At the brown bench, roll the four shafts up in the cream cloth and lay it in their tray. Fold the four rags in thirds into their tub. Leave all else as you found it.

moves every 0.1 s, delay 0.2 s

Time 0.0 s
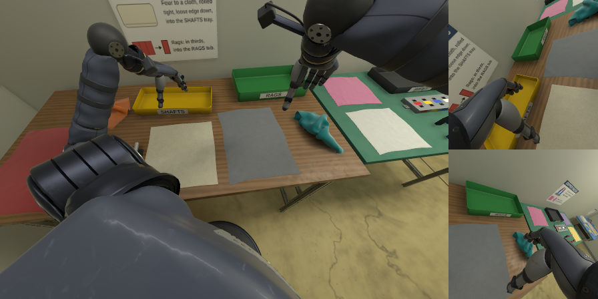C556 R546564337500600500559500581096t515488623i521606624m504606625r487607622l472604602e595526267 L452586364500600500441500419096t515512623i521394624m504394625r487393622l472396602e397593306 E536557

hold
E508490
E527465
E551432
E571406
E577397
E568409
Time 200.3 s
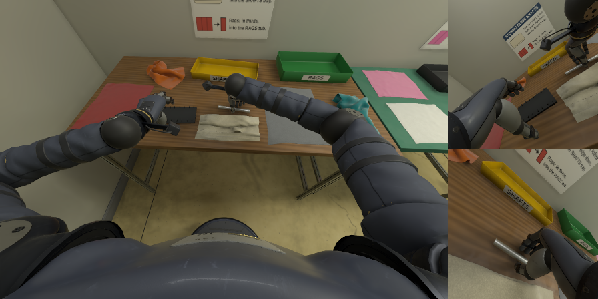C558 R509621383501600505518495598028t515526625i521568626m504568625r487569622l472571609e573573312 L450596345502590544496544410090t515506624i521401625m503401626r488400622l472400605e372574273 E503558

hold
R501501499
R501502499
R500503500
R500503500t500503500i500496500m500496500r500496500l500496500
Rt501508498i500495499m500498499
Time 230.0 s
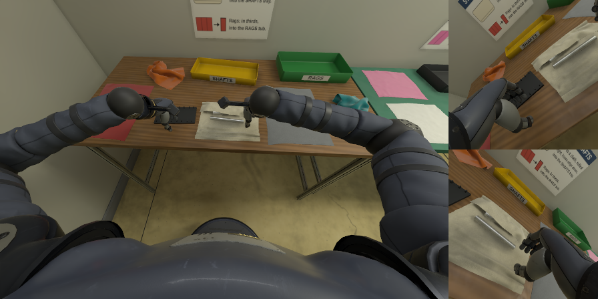C558 R523609352500600506506494600033t515523624i521571625m504571625r488571621l472574609e599572302 L449608348500600505486505401040t515481625i521426626m504425625r488425622l472423609e374570281 E503558

hold
R502501498t500503500i500499500m500499500r500499500l500499500 L508501499500500499500t500497500i500502500m500501500r500503500l500502500
R506503494501499502500t500507499i500497500m500498500 L525504498500499497500t500490498i500505499m501503499
R509505491501498504500t500503500i500499500m500499500r500498500l500497500 L538507498500499496500t500498500i500502500m500502500r500505500l500505500
R510506489500497504500t501511498i500494499m500497499r500498500 L542508498500499497500t500493498i500504499m500503499r500503500e525516526
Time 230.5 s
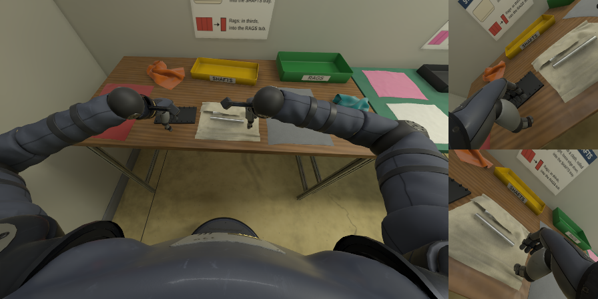C558 R523609351500600505505495600032t515524624i521571625m504571625r488571621l472573609e601572301 L451608348502600505487506401038t515479625i521427626m504426625r488427622l472424609e377572284 E503558

R509506489500497504500t500500501i500499500m500499500r500497500l500497500 L540508497500498497500t500501500i500501500m500502500l500502500
R507507490501498504500t501508498i500495499m500497499 L535508497500498496500t500498500i500504500m500505500r500503500l500503500
R505508492501498503500t500498500i500501500m500500501 L528509498500499496500t500500501
R503509495t499496501i500500501m500499501 L519510499t500499500i500501500m501500500
R502511498 L511511499t501488497i500506498m500502499
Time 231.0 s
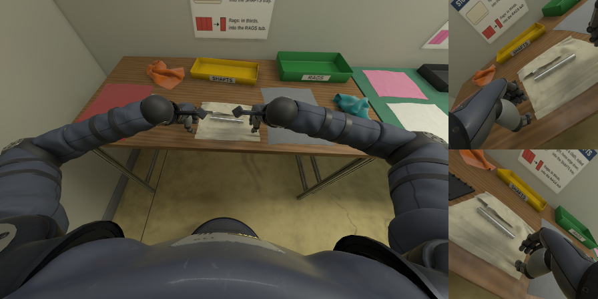C558 R527613345492599506501494600019t516533623i521566625m504568625r488568621l472570609e609574293 L471613346508600505490506401028t515474624i521432625m504431625r488431622l472429609e389581295 E503558

R501512499m500499500 L504513499t500498500i500501500m500501500
R500513499 L500513500t501492498i500505499m500503499
R500512499 L499512500t501488496i500507498m500505499
R500510500 L500510499t499505502i500498501m500500501
Lt499510503
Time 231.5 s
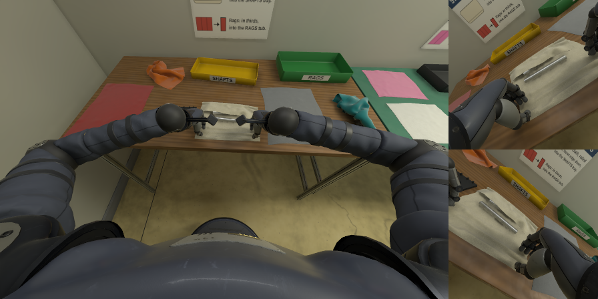C558 R528618344492599506500494600025t515527625i521567626m504567626r488567621l472570609e610577291 L476618346509599505490506401019t516468623i521436625m504433625r488433622l472431609e392584295 E503558

L500501500
Lm500499500
hold
hold
hold
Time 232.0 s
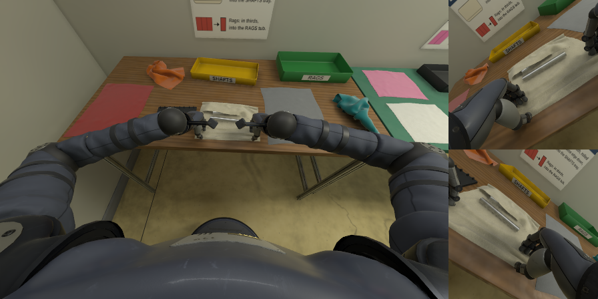C558 R528621344492599506500494600025t515527625i521567626m504567626r488567621l472570609e610578291 L476621346510599506490506401025t515473625i521434626m504433625r488433622l472431609e391585294 E503558

R499499500
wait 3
R500502500 L500502500
R500504500 L500504500
R500505500e501499500 L500505500
R500504500t500501500i500499500m500498500r500499500l500498500 L500506500t500498500i500501500r500503500l500503500
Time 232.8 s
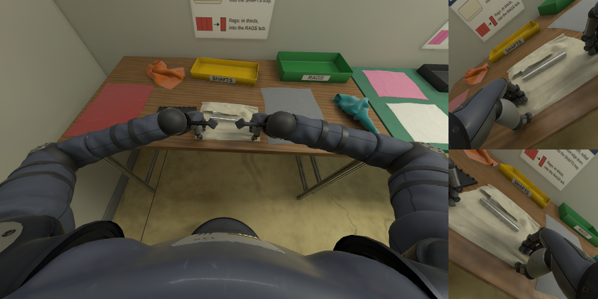C558 R528621345491599506500494600025t515527625i521567626m504567626r488567621l472570609e609579291 L476621346510599506490507401025t515473624i521434626m504433625r488433622l472431609e391585294 E503558

R501505501 L500506501m500501500r500501500l500502500
R501505502500500500500t501501500i500498500m500499500r500496500l500496500 L500506502t500497500i500502500m500503500r500502500l500502500
R501505503t501508498i500495498m500498499r500493500l500493500 L500506503501500500500t501491498i500505499r500505500l500505500
R501505503501500500500t502515496i500491498m500497499 L500506503t502480494i500510497m500505498
R500504503t502522493i500488497m500494498 L500505503t503472489i499515495m500507497r500505500l501505500
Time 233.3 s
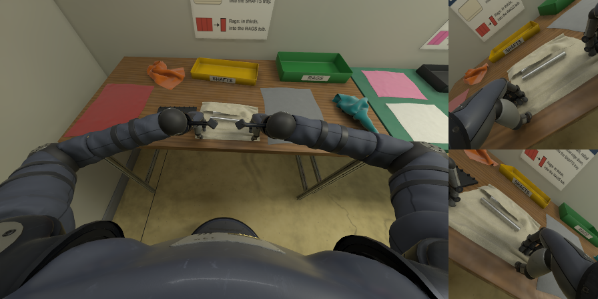C558 R528621345491599507500493600020t515530624i521564625m504565625r488563621l472565610e610578292 L476621347510599506490507401019t515470624i521436625m504435625r488436622l472434609e392585295 E503558

R500503503t502523490i500487495m500493497 L500504502501500500500t503477490i499513495m500507497
R500502502501500500500t502518492i500489496m500494498r500498500l500498500 L500502501i500511496m500505499r500502500l500502500
R500501501t502517492m500495499r500497500 L500502500501500500500t503485493i500512496r500502500l500502500
R500500501501500500500t502517492i499487495l500498500 L500502501501500500500t503484493i500513496m500503500l500503500
R500501502502500500500t502517492i499486495m501496500r500498500l500498500 L501502501501500500500m500503499r500502500
